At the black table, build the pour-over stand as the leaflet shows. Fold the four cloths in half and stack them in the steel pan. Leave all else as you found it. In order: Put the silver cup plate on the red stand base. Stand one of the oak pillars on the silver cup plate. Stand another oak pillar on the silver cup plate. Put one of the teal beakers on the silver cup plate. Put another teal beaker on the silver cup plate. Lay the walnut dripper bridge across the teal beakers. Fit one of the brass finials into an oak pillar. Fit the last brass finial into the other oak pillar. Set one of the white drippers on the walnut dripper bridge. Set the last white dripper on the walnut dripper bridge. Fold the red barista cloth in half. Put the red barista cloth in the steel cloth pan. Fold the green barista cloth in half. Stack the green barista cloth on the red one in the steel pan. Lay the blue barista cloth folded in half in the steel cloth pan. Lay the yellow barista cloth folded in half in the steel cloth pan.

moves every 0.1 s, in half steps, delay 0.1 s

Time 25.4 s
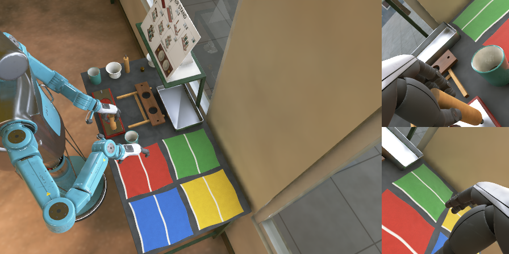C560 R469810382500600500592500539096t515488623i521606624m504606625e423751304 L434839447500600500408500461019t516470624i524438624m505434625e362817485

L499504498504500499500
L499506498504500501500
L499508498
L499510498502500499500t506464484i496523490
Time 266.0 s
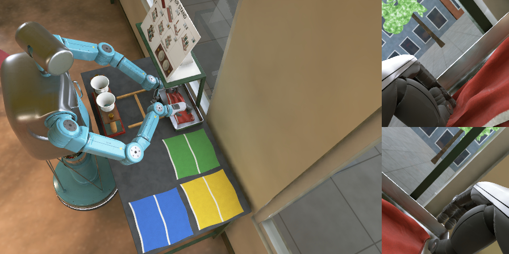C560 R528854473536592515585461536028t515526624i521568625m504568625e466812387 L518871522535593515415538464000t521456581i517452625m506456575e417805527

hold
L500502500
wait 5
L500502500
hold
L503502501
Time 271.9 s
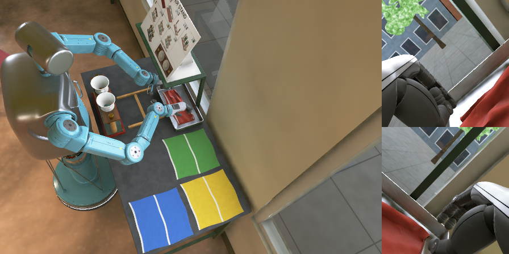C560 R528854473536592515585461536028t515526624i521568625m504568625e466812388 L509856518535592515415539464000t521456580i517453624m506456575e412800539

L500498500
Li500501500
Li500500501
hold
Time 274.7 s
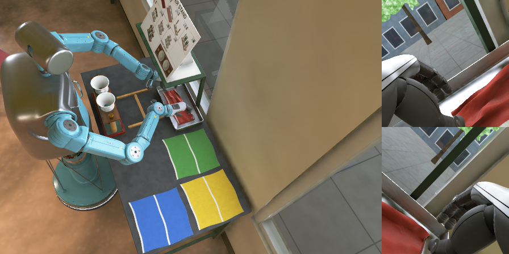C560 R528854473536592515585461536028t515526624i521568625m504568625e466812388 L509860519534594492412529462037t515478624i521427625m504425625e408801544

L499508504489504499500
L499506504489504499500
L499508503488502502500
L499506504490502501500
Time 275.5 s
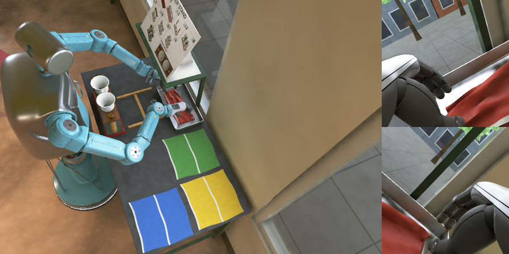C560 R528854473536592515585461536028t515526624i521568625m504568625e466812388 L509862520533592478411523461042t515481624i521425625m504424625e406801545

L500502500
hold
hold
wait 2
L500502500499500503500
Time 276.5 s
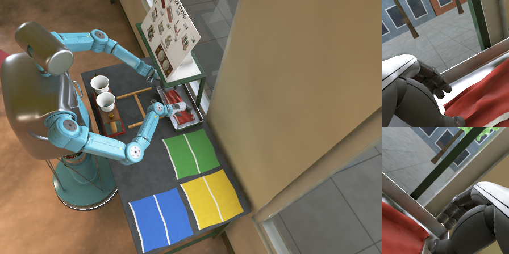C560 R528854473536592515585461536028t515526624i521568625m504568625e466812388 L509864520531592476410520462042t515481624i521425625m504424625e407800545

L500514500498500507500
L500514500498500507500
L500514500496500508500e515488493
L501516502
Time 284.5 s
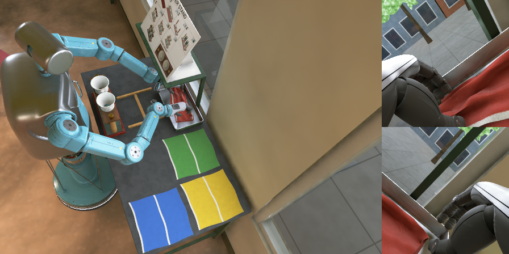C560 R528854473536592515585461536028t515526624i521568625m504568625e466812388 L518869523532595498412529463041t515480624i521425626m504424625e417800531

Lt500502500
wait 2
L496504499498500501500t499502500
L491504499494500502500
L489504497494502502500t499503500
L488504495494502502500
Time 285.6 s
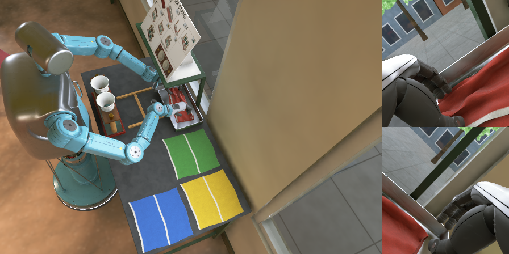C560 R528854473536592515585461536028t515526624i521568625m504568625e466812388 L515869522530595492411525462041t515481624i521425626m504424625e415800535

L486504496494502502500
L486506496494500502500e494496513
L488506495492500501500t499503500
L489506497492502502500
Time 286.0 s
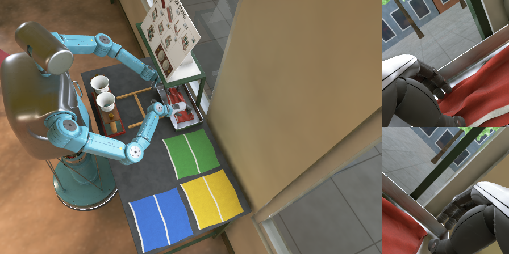C560 R528854473536592515585461536028t515526624i521568625m504568625e466812388 L513869521529595488410522462042t516481625i521425626m504424625e414799538

L487506498494502502500
L486506496494502502500
L486506496492500502500
L488506495494500502500
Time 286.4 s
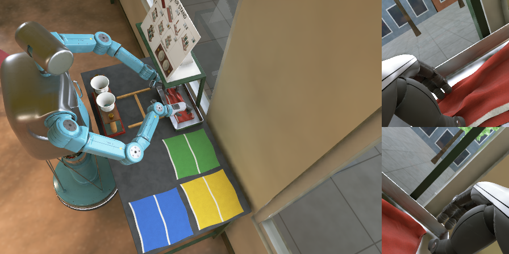C560 R528854473536592515585461536028t515526624i521568625m504568625e466812388 L511870520528595483410519462042t516482624i521425626m504424625e412798540

L493506498496500501500
hold
Lt498503501
hold
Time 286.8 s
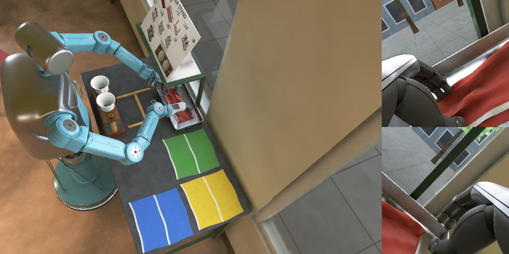C560 R528854473536592515585461536028t515526624i521568625m504568625e466812388 L509870520527594479410517461042t515482625i521425626m504424625e411798541

L497504499
Lt498503500
hold
L498506501
L498506501499500503500
L501508502497500505500
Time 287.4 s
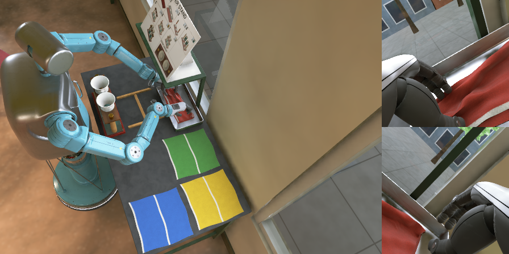C560 R528854473536592515585461536028t515526624i521568625m504568625e466812388 L509870520527594479409517461042t515482625i521425626m504424625e411798541

L501508502496502506500
L501508502496502508500
L500510500496500508500t499503500
L500510500498500507500
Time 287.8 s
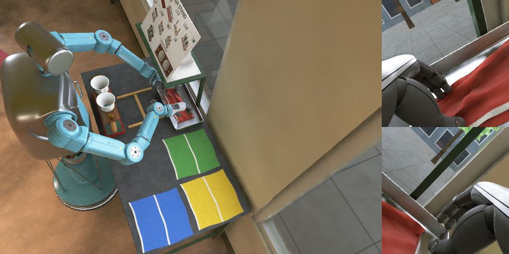C560 R528854473536592515585461536028t515526624i521568625m504568625e466812388 L509870520522595476409512461042t515482625i521425626m504425625e413796541

L499510503496500508500
L501510502496500508500t499503500m500499501
hold
hold
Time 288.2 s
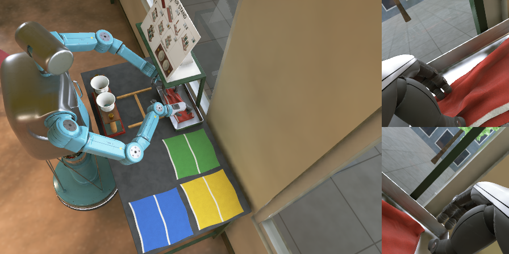C560 R528854473536592515585461536028t515526624i521568625m504568625e466812388 L509871520518595474408506461043t515482624i521425626m504425625e415794539

hold
L500508500t498505500i500497500m500497500
L503508501m500496500
L503508503t498508500i500495500m500493500
L505508503t499506500i500498500
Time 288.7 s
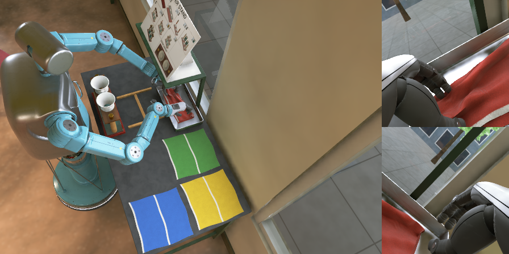C560 R528854473536592515585461536028t515526624i521568625m504568625e466812388 L510871520518595474408506461047t515484624i521422626m504423625e416794538

L505508503t499510500i500496500m500492500
L505508503t499508500i500498500
L505508503t498510499i500495500m500492500
L505508503500500500500m500497500
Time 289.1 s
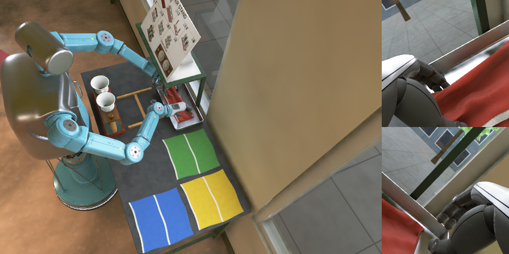C560 R528854473536592515585461536028t515526624i521568625m504568625e466812388 L511871521517595474408506461059t515491624i521419626m504415625e417794537

L503508503t498510499i500494500m500498500
L504508505t498509499i500495499m500499500
L506508504t498508500i500495500m500498500
L505508503t498507500i500495500m500496500
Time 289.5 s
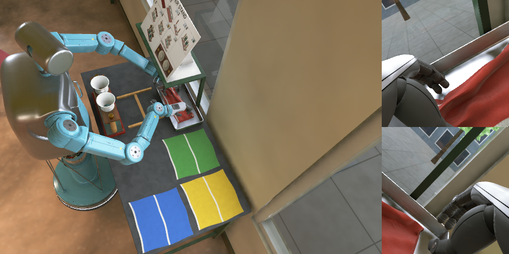C560 R528854473536592515585461536028t515526624i521568625m504568625e466812388 L512871521517595473408505461075t516501623i521411625m504411625e418794535

L505506503501500502500t498505500i500496500m500496500
L506508504t498504500i500497500m500496500
L506506504t498503500i500496500m500496500
L505506503t498501500i500497500m500496500
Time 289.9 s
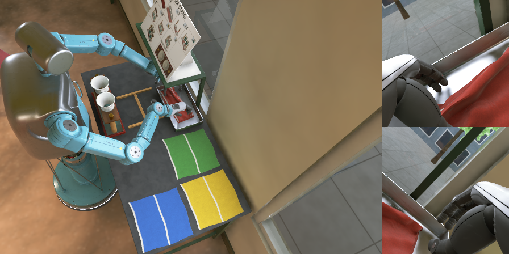C560 R528854473536592515585461536028t515526624i521568625m504568625e466812388 L513871522516595473408504461085t515507623i521407625m504408625e419794534

Lt498499500m500496500
Lt498497501
Lt498495501
Lt498494501m500499501
Lt499493501
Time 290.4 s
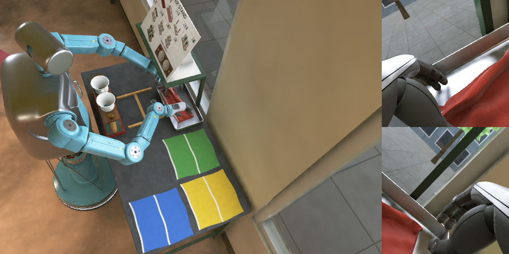C560 R528854473536592515585461536028t515526624i521568625m504568625e466812388 L514871522516595473408504461089t515508624i521405625m504404625e419794533

L501506502t499492501
Lt499493501
Lt499493501
Lm499500500
L499506503501500497500
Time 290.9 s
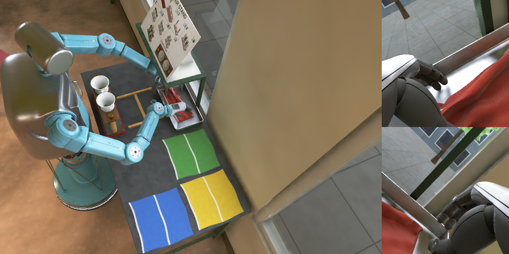C560 R528854473536592515585461536028t515526624i521568625m504568625e466812388 L514871522516595473408504461084t515503624i521405625m504403626e419794533

L498502501503500495500t498495500m499501500
L496496499504500492500m500501500e495492516
L496492499504500492500
L496490499502500493500t500498500i500503500m501503500
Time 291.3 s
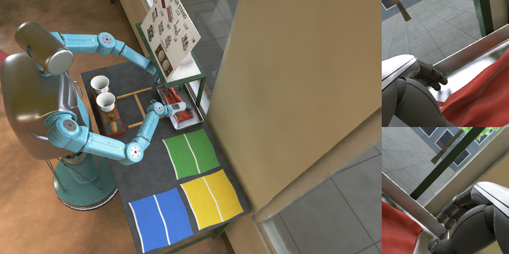C560 R528854473536592515585461536028t515526624i521568625m504568625e466812388 L513870522518595474408507461080t515499625i521405625m503404626e418794535

L495494497503500495500t501495500i500504500m501501499
L493498498501500496500t501500500i500501500
L493500498501500496500t501500500i500503500m500504500
L493500498t501494500i500505500m500503500
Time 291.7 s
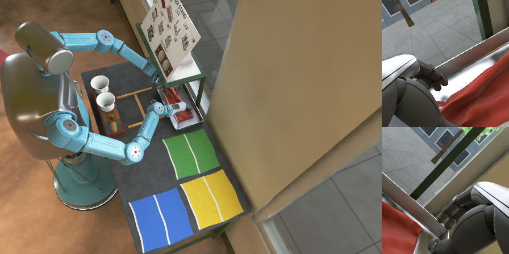C560 R528854473536592515585461536028t515526624i521568625m504568625e466812388 L512869522522594476409512461074t515496625i521407625m504406625e416794539

L493498498501500497500t501500500i500501500m500501500
L493500498501500497500t500496500i500504500m500505500
L492500496501502497500i500504500
L493500498501500497500t500496500m500505500
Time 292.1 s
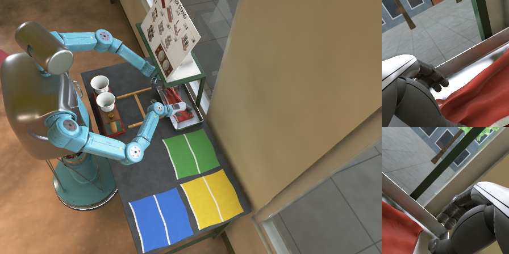C560 R528854473536592515585461536028t515526624i521568625m504568625e466812388 L511869521524594477409514461069t515494625i521411625m504409625e414795540

L493500498501500497500t500496500i500505500m500505500
L493500498501500497500i500505500m500505500
L492500496501500497500t500496500i500505500m500505500
L492500496501500497500t500496500i500505500m500505500
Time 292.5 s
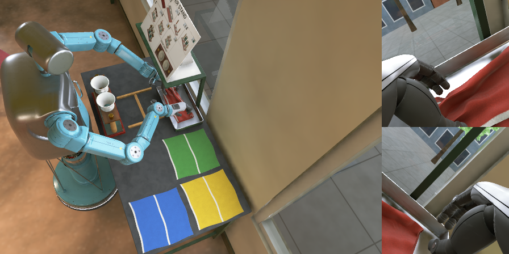C560 R528854473536592515585461536028t515526624i521568625m504568625e466812388 L510868521526594477409516461058t515489625i521417625m504416625e412796542

L493500498501500497500i500504500m500505500
L493500498501500496500t500496500i500505500m500505500
L493500498t500496500i500504500m500505500
L493500498501500497500t500496500
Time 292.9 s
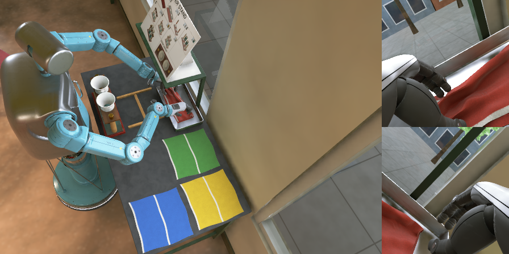C560 R528854473536592515585461536028t515526624i521568625m504568625e466812388 L508868520528594478410518461048t515485625i521423625m505422625e410798543

Lt500495499i500504499
L499502498500500500500t501487498i500509498m500504499
L502504499497500505500t500499500i500499500m499500500
L503508501496500508500i500497501
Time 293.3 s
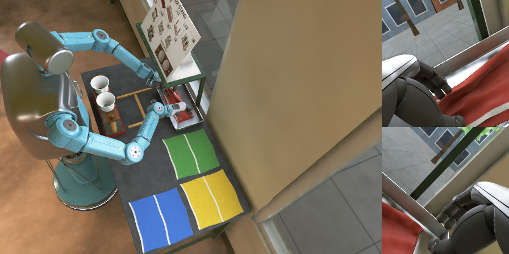C560 R528854473536592515585461536028t515526624i521568625m504568625e466812388 L507868520529593479410519461036t516478624i521429625m505426625e409798544

L503506501496500508500
L501508502497500509500
L502506499497500509500
L502508499498500507500
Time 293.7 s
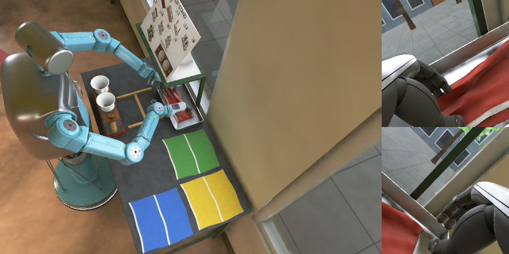C560 R528854473536592515585461536028t515526624i521568625m504568625e466812388 L508870520523594476409512461039t515480624i521426625m504425625e412796542

L500508500498500507500t500502500
L501510502498500507500e514486491
Le510490493
Lt499503500m501500500
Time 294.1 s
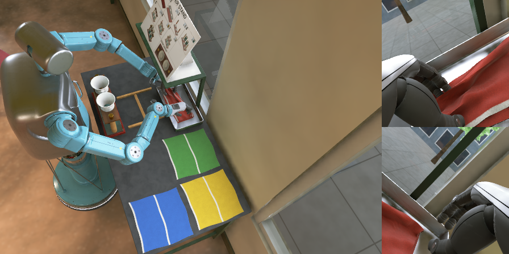C560 R528854473536592515585461536028t515526624i521568625m504568625e466812388 L508871520519595474408507461039t516479624i521426625m504426625e414794541

hold
Lt498502501
Lt498504501i500498500m500498501
L500506500t498506501i500497500m500496501
L503508501t498505500i500498500m500497500
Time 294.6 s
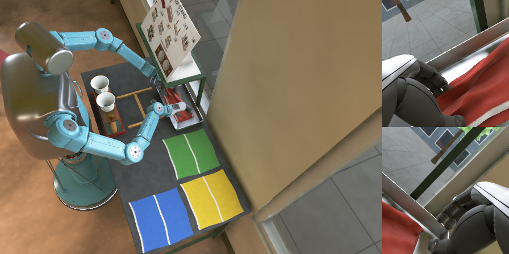C560 R528854473536592515585461536028t515526624i521568625m504568625e466812388 L508870520518595474408507461040t516481624i521425625m505425625e415793540

L505508503t498509500i500496500m500494500
L505508503501500502500t498506500i500499500m499497500
L505508503t498511500i500495500m499492500
L505508503t498507500i500499500m499495500
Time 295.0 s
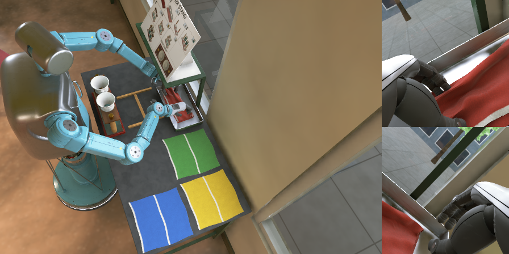C560 R528854473536592515585461536028t515526624i521568625m504568625e466812388 L509870521517595474408506461049t515485624i521422626m504421625e416792539

L506508504500500500500t498512499i500494500m500490500
L506508504t498508499i500498500m500495500
L506508504t498512499i500493500m500493500
L505508503m500499500
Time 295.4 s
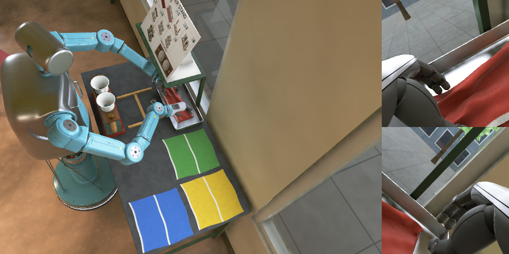C560 R528854473536592515585461536028t515526624i521568625m504568625e466812388 L511871521517595473408505460064t515494624i521417626m504412625e417792538

L505508503500502500500t498510499i500493500m500498500
L506508504m500499500
L508508504t498506500i500495500m500497500
L508506504m500496500
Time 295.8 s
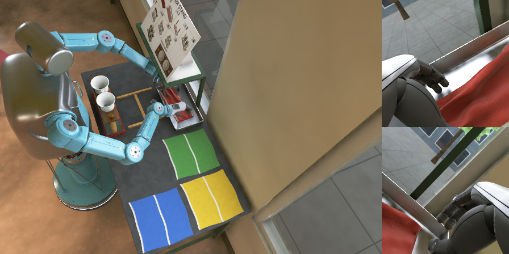C560 R528854473536592515585461536028t515526624i521568625m504568625e466812388 L512871522517595473408505461081t515505623i521409626m504410625e418792536

L506506504t498503500i500496500m500493500
L506506504t498501500i500497500m501494500
Lt498499500m501495500
Lt498496501
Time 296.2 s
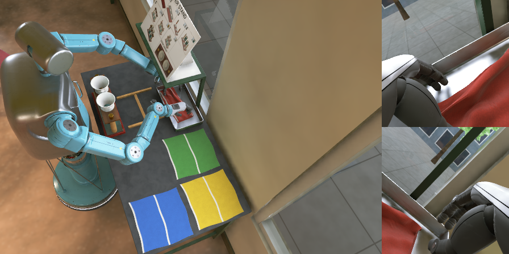C560 R528854473536592515585461536028t515526624i521568625m504568625e466812388 L513871523516595473408505461090t515509623i521405626m504403625e419793534

Lt498494501m500501500
Lt499493501
Lt499492501m499502500
Lt499493501
Lt499493501m500501500
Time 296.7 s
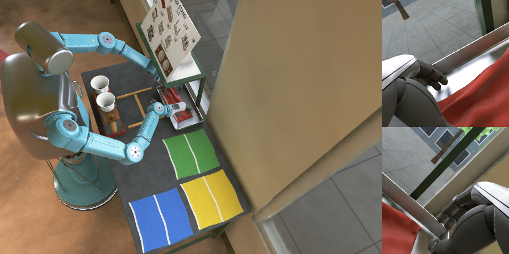C560 R528854473536592515585461536028t515526624i521568625m504568625e466812388 L513871523516595473408505461085t515504624i521405626m504404625e419793534

hold
R497500499 L500504500504500499500t498494501
R493498498 L500496500505500496500
R488496495 L497488499508500493500t498495500
R485492492501500502500 L495480497511498488500t499497500i500499500m500501500e488490527
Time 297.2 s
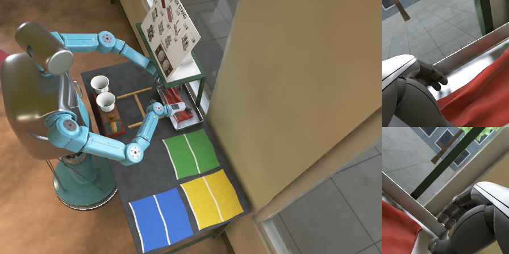C560 R527854473536592515585461536028t515526624i521568625m504568625e466812387 L513870522517595475408506461080t514499625i521405626m504404625e419792535

R480490492 L494474496513498487500t501499500i500501500m500502500
R478490490t500499500m500501500 L494476494515498489500t501501500i500499500m500501500
R478492490 L493480492516498491500
R478492490e501494485 L493484492516498491500t501494500i500504500m500502500
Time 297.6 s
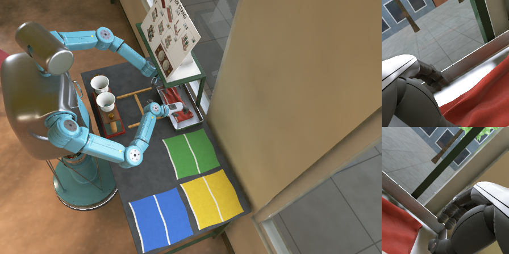C560 R523852471535592515585461536028t515525624i521568625m504569625e465813384 L512865522525596485410518461078t514498625i521405626m504406625e416791540

R478490490499500503500e502494487 L493486492516498491500t501500500i500502500m500503500
R478488490i500501500e502496487 L494484494516496491500t501500500i500504500m500503500
R478490490499500503500 L491486492517496493500t500499500i500501500m500501500
R478490490499500503500 L491484490517496493500t500490500i500505500m500503500
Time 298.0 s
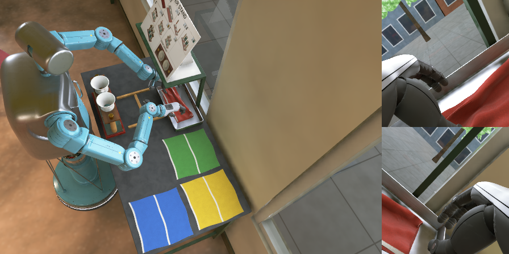C560 R518850469534593515585463536029t515525624i521569625m504569625e465812381 L511862521532595497412528462073t515496625i521408626m504408625e414792542

R478490490499500503500 L486480488517498493500t500500499i500501500
R478490490499500503500 L476474485513498496500t500500499i500503500m500505500
R479488492497500505500 L467470481512496498500t500500499i500504500m500505500
R480488492 L464470480509496501500t500497500i500503500
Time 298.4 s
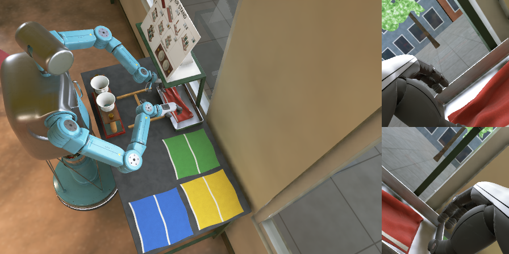C560 R513847466532594514586465537029t515525624i521569625m504569625e465812378 L506856518536593508414536463065t515493624i521412626m504413625e413791544

R480488492499500503500 L464470478507498502500t500496500i500504499m500504500e496482514
R478490490499500504500 L462472481507498502500i500504500m500504500e497480511
R478488490497500505500 L462474479506498504500t500496500i500505500m500504500
R480488492497500505500 L462474481502498506500t500496500i500503500m500501500
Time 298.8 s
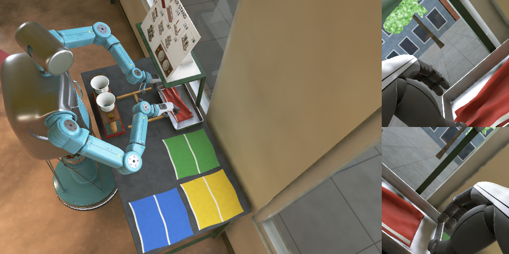C560 R509845465530595513587467537029t515525624i521569625m504569625e465812376 L499851514535593513415537464058t515489624i521416625m504417625e412789546

R480488492 L460476481498500507500t501488499i500507499m500503499
R480488490497500505500 L460476481498500507500t500500501i500501500m500501500
R478488490 L460476479497500509500t500494500i500505500m500504500
R479488492497500505500 L458476482497500509500t499500501i500502501m500502501e495480512
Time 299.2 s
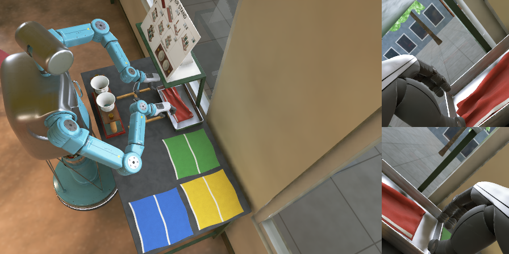C560 R504842462527596512588471538029t515525624i521569625m504569625e465811374 L489845510530595512413532463048t515484624i521421625m504420625e410785550

R481490493 L461478483496500508500t500498500i500504500m500505500e497480509
R484490495499500503500 L468482485498500507500t500494499i500504499m500502499
R486492494499500503500 L475486487498500507500t501485497i500510498m500505499
R490496495 L480490492t500498500i500502500m500501500
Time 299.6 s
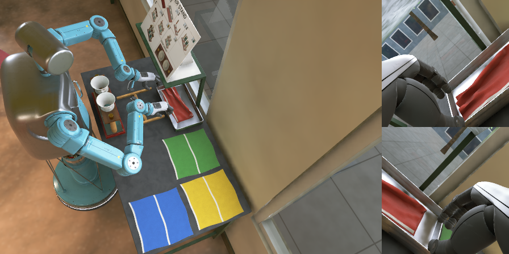C560 R501840461525596511589473538029t515525624i521569625m504569625e465811374 L483841507525596511411528463038t515479624i521426625m505424625e409782551

R495498497 L488494495t500505501i500498501m500501501
hold
hold
L502500499i500499500
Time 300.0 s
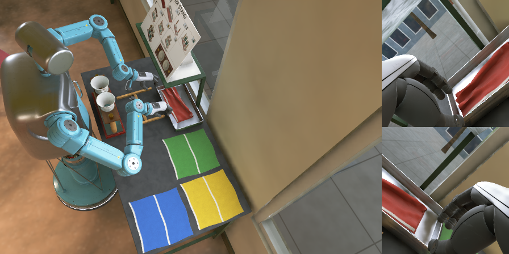C560 R500840461524596510589474538029t515525624i521569625m504569625e465811373 L480840506524596510411526462039t515480624i521427625m505426625e408782552

R500500500 B500496500
B499488500
B499476500
B498464500
